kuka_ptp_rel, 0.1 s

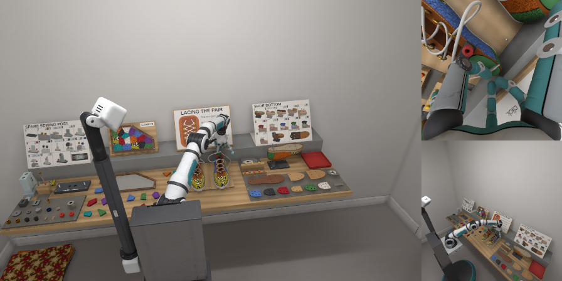R joints 27 58 47 11 73 -14, 733 -289 144, 11 15 -98, 96 -28 6, 13, tips 0 -15 133, 113 -37 129, 9 11 133, -9 11 132, -112 -36 129. Torso joints 693. Base. Camera -838 -131 1203, 85 -6 -53, -10 -99 -5

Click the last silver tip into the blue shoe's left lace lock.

PTP_REL {A1 1.07, A2 0.81, A3 -1.35, A4 2.61, A5 1.57, A6 -3.24}
GRIP(12.2)
